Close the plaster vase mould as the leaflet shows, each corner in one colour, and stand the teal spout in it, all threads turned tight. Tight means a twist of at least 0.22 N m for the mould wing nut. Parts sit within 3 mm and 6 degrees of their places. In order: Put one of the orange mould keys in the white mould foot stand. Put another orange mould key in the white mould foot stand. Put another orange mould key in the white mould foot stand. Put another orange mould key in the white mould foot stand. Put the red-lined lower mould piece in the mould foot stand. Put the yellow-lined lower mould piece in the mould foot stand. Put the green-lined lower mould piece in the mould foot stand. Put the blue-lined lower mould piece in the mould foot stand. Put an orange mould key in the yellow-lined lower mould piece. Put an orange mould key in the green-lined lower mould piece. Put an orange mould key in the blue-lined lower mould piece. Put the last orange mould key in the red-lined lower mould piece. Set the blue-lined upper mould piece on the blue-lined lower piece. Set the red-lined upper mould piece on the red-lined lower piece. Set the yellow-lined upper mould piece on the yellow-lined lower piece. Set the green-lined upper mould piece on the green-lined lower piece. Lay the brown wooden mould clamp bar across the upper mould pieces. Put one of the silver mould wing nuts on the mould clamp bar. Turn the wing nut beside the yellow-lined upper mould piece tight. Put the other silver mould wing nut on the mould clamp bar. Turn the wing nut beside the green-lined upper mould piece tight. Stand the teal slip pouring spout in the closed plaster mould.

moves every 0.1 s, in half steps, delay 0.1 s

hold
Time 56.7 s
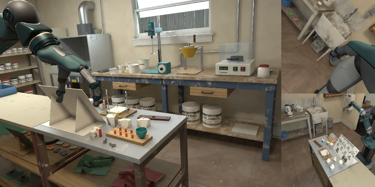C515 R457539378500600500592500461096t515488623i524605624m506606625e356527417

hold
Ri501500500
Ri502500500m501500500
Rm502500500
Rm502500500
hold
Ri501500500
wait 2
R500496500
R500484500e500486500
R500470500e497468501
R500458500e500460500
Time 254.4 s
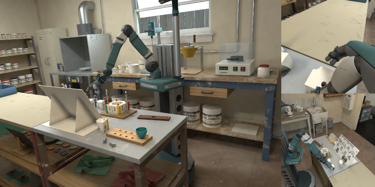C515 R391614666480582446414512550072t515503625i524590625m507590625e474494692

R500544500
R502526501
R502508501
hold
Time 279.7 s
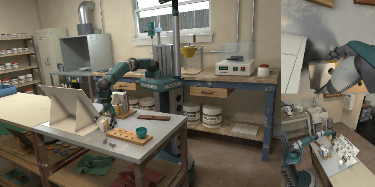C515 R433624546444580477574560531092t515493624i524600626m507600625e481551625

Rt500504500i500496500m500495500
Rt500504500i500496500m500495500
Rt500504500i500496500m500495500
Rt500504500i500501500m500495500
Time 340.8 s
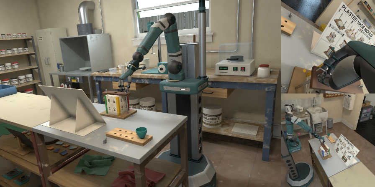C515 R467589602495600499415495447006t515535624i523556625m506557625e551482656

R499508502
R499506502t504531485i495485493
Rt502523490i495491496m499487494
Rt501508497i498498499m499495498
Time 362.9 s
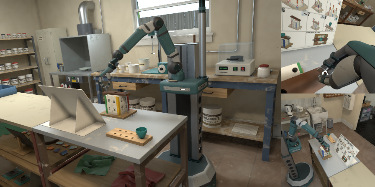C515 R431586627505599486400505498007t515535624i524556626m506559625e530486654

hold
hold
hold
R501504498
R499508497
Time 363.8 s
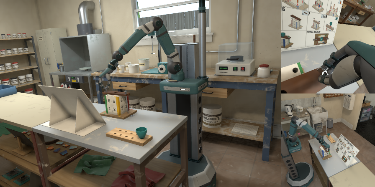C515 R430588626505599486400505498007t515535625i524556626m506559625e529487654

hold
hold
hold
R500504500t502520492i498489496m500491496
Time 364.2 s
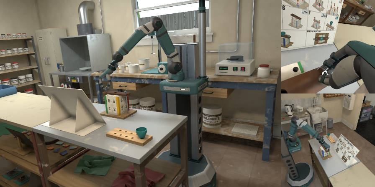C515 R430589626505599486400505498007t515535625i524556626m506559625e528487653

R500508500t504532485i497484493m499485493
R500510500t505536482i496482492m499483491
R500510500t503528487i497487494m499485492
Rt502524490i498488495m500486493
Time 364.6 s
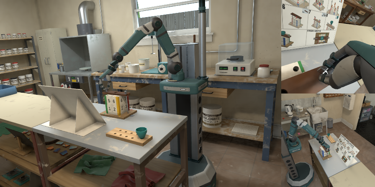C515 R430590626505599486400505498004t516537624i523554625m506559625e527487653

Rt502520492i499490496m500489495
Rt500507498i499497499m500496499
Rt499500499i499502500m500501500
Rt500498499i499504500m500504500
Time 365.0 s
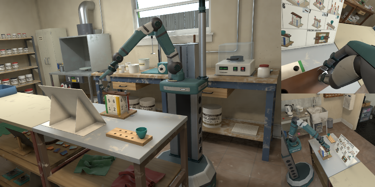C515 R430591626505599486400505498006t516536624i523554625m506558625e527487653

Rt500496499i499505500m500505500
Rt500485500i500514500m500517500
Rt499485500i500518499m500513500
Rt499490501i501514500m500507500
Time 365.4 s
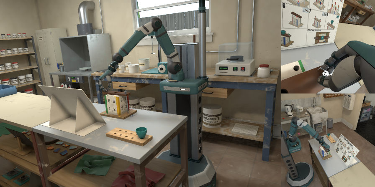C515 R430591626505599486400505498020t516529624i522562625m506566625e527487653

Rt500497500i501505500
hold
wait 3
R500498500
R499496497500498500500
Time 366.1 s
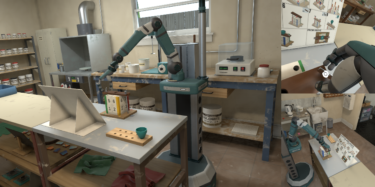C515 R430591626505599486400505498039t515520624i523574625m506574625e527487653

R488496484502492501500
R474498472505488503500
R464500474505488503500
R460500485505490503500
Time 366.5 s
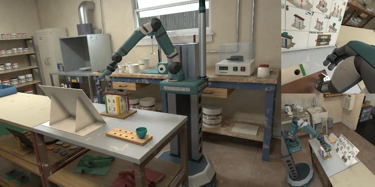C515 R428590623505599488400504493039t515520624i523574625m506573625e525488652

R461500501505492503500
R465500515505496503500t500503500
R477500529504498505500t500505500
R494498536506498506500t498506500
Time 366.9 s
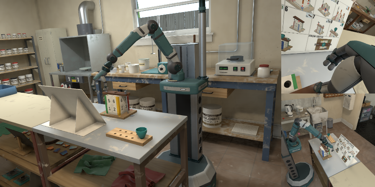C515 R420590623504600493401503488043t517516624i523574625m506573625e519491651

R511498534505496503500t496506500
R524502527505496503500
R534502514505492503500t495500500
R539500499505488503500t496497500
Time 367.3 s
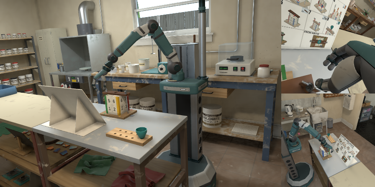C515 R421590630501600497401501486034t517525624i523574625m506573625e521490653

R536500483504488502500t497495500
R527502471502492501500t499493500
R512502466501492498500t501494500
R499500461500492500500t503494500
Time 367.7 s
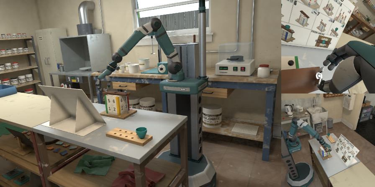C515 R428590627499600500402499478035t511523624i523574625m506573625e526488653

R484500466t504496501
R473500474500498500500t506499501
R465500490
R463500505500504500500t506505500
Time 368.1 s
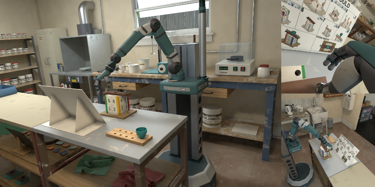C515 R425590621500600500403500474045t512514625i523574625m506573625e523489651

R468500521500506500500t504508500
R478500531500508500500t501509499
R493500537499508502500t497509499
R508500539499506502500t496508499
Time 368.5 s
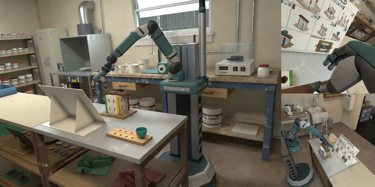C515 R419590624501600500403501478042t521517625i523574625m506573625e519491651

R524500531500504500500t494504499
R532502520t493500500
R538502502500498500500t494496500
R537502486500496500500t496494501
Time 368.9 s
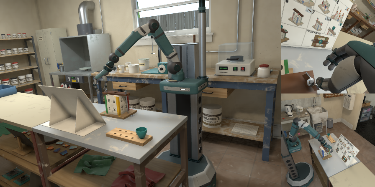C515 R422590630500600500402500481031t517528623i523574625m506573625e523489653

R526502473500494500500t498492501
R515502465500492500500t500492501
R498500462500492500500t502493501
R484500466500494500500t504495501
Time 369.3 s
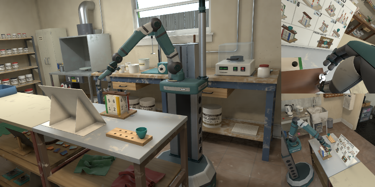C515 R428591625500600500403500477037t510522624i523574625m506573625e526488652

R472500476t506498501
R465500490t506501501
R463500505500504500500t506505500
R468500521500506500500t504508500
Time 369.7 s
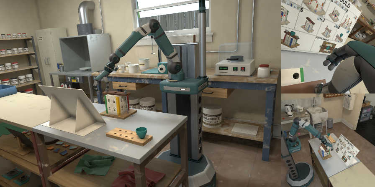C515 R423591621500600500403500474046t514512625i523574625m506573625e522490650

R480502532500508500500t502510499
R492500539499508502500t498510499
R508500539499506502500t495508499
R522500530500504500500t493504499
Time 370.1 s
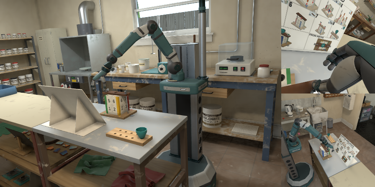C515 R419591626500600500402500479038t522521624i523574625m506573625e519491652

R533502518t492499500
R538502505500498500500t494496500
R534502487500494500500t496494501
R526502473500492500500t498492501
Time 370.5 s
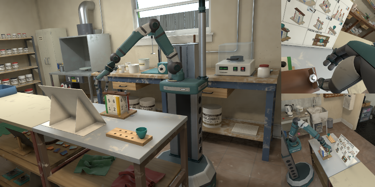C515 R425591630500600500402500481031t514527623i523574625m506573625e524489653

R513502464500492500500t500492501
R499500461500492500500t502493501
R484500466t504495501
R472500476500498500500t506499500
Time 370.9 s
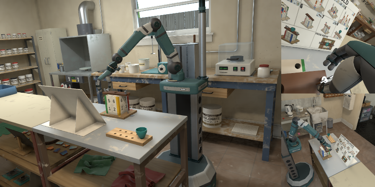C515 R428591623500600500403500475040t509518624i523574625m506573625e525488652

R465500490500500500500t507502500
R463500505500504500500t506505500
R468500521500506500500t504507500
R477500533499508502500t501509499
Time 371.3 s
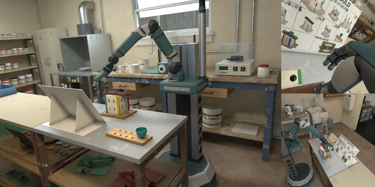C515 R421591621500600500403500475046t516513625i523574625m506573625e520491650

R493500537499508502500t498509499
R508500539500506500500t496508499
R524500531500504500500t494504499
R532502520t493500500
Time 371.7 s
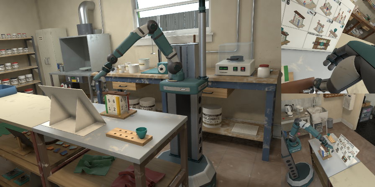C515 R419591628500600500402500480035t521524624i523574625m506573625e520491652

R538502502500498500500t494496501
R536502488500494500500t495494501
R526502473500492500500t498492501
R514500466500492500500t500493501
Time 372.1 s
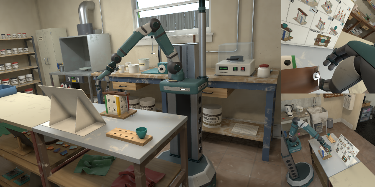C515 R426591629500600500402500480033t512526624i523574625m506573625e525488653

R505500478t502493501
R502500492t504495501
Rt505498500
Rt506499500
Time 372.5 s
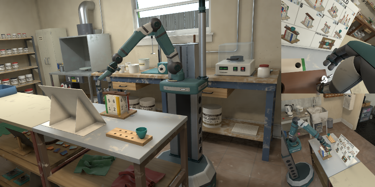C515 R428591625500600500403500476041t511518624i523574625m506573625e526488652

Rt505501500
Rt505501500
R497500501496506500500t504502500
R496498503487518500500t504503500
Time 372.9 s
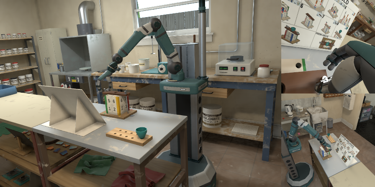C515 R428591624500600500403500476042t514517624i523574625m506573625e526488652

R495498502479528500500
R493500501477530501500t503504500
R490500501477530501500
R489500503477530501500t502504500
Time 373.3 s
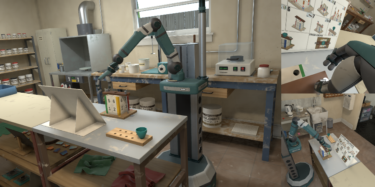C515 R427591624499599489400498491041t516518624i523574625m506573625e526488652

R488500505475530500500t502504500
R487502507475532500500
R486502508477528501500
R485502507486520501500t501504500
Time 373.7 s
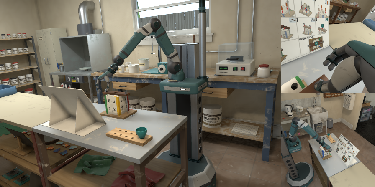C515 R425591624493595470402499518040t516519625i523574625m506573625e525488653

R484502509491512500500t501505499
R483500511497506501500t501506499
R483500511t501508499
R485500510500502500500
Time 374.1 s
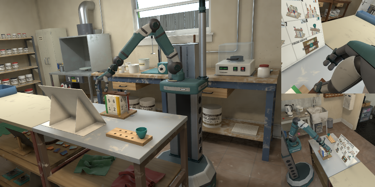C515 R422591625490592463404500528043t516516625i523574625m506573625e523489653

R490500510t500512499
Rt499515498
Rt498517498
R494500503t497519497
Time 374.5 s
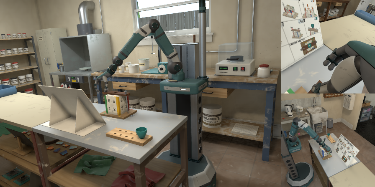C515 R421592627489592463404501529047t518512625i523574625m506573625e522489653

Rt496520497
Rt496521497
R494498503t495522496
R492498507502500501500t495523496
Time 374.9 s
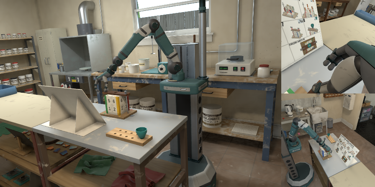C515 R421592627489592463404501529045t518513625i523574625m506573625e522489653

R491500509t494524495
Rt493525495
Rt492527494
Rt491528494
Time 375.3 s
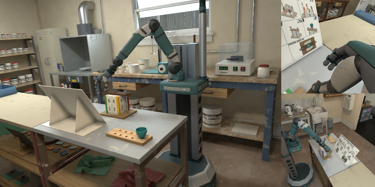C515 R420592627489592463405500530045t520514625i523574625m506573625e522489654

Rt490529494
R491498504t490530493
Rt489531492
R491498504t488532492
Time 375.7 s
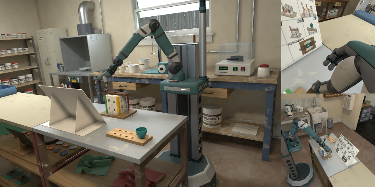C515 R420592627489592463405500530044t520514625i523574625m506573625e522489654

R490498506500500500500t487533491
R492498507t487534491
R492498507t486535490
Rt484536490
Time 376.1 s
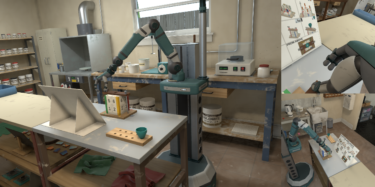C515 R420592628488592463405501531044t522514625i523574625m506573625e522489654

R491496504t483537489
Rt482538489
Rt482539488
R495502509498500499500t481537489i501502500m500502500 B500500500
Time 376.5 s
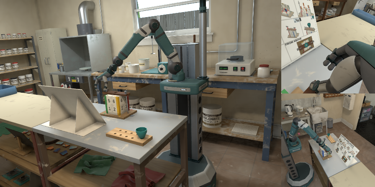C515 R420592629488592464405500532045t525514625i523574625m506573625e522489654

Rt481538489
Rt478538488
R494498499
R494498499t476539488
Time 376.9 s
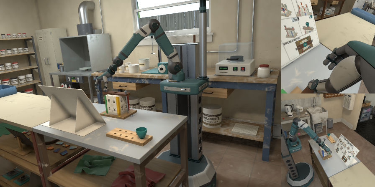C515 R420592630488592463406501533047t529513625i524576625m506575625e522489654

R494498499t475531492i500498500m500498500
R496496486500494500500t483515498i499498500
R499492465500490500500t486518498i499495500m500495499
R501478462500488500500t489526496i499492499m500492498
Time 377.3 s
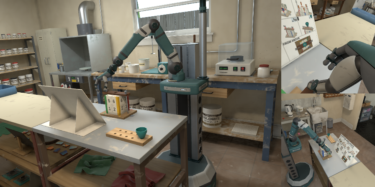C515 R420592630488592463406501533047t529512624i524574625m506574625e522489654

R504464468t492528495i499492498m500492497
R506464472500494500500t492504500i501503501m500504501
R509476471501492498500
R521490452504486500500i501506501
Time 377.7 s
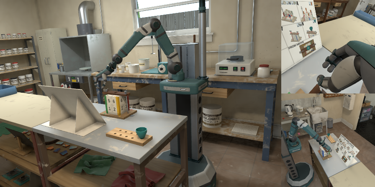C515 R420587627489592463405501530020t519532622i523567624m506566623e525488654

R535500432506478501500
R543506417509472500500t500496500i500503500m500502500
R547514410509468500500t500498500i500501500
R551518407509468500500t500497500i500503500m500503500
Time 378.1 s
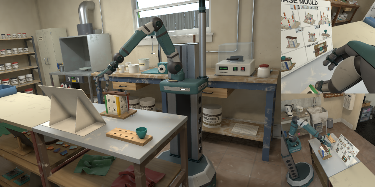C515 R427586613495594466401500515039t515520625i524574625m506574625e528487651

R552518405509468500500i500502500m500502500
R552518405508468502500t500496500i500504500m500503500
R553518403508466502500t500498500i500502500m500501500
R553518403508466502500t500496500i500503500m500503500
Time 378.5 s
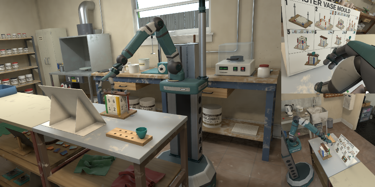C515 R438590594501596472401498490045t515517625i524577625m506577625e529488646

R553518403508466502500t500498500
R554518402508466502500t500496500i500503500m500504500
R554518402507468504500t500498500m500502500
R555518404507468504500t500496500i500504500m500503500
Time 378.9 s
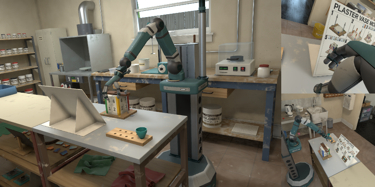C515 R449594574505598480406498465052t515513625i524580625m506580625e529489639

R554518402507468504500t500498500i500502500
R556520403507468504500t501497500i500503500m500504500
R555520404506468506500
R555518404506468506500t500496500i500504500m500503500
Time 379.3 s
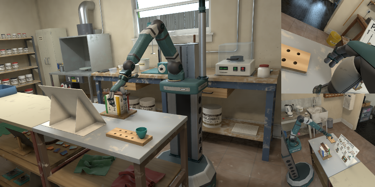C515 R459598557507599486416498446057t515511625i524583625m506583625e528493629

R555518404506470506500t500497500i500502500
R556520405506470506500t500496500i500503500m500503500
R556520405506470506500i500503500m500503500
R555520407506472506500t500497500i500503500m500503500
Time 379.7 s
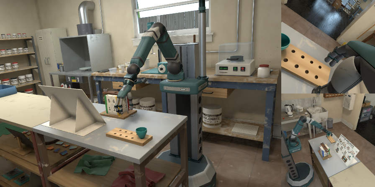C515 R472603534504600494434499425065t515507625i524587625m506587625e528498619

R555520407504472505500t500497500i500503500m500503500
R555522407503472506500
R553524411503474506500
R544526428503480506500
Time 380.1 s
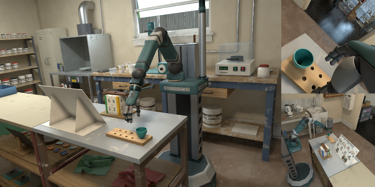C515 R483607515501600500451500413072t515503625i524590626m506590625e529506607

R529528452503486504500
R516518475
R508508490
hold
